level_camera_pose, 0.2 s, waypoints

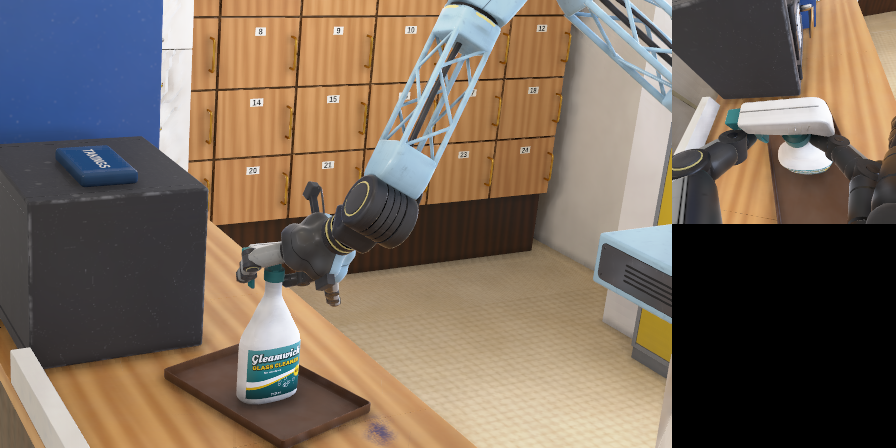R -52 665 1643, -55 62 56, 82 26 51, 59, tips 0 -43 175, 30 120 161, 0 39 178, -30 118 163. Camera 888, 3 33 94, 100 -8 0
R487666661445562556582526551059t500500500i500500500m500500500r500500500

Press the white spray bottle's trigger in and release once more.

R487666661446562557582524552021t500517497i500492506m500474493r500494504
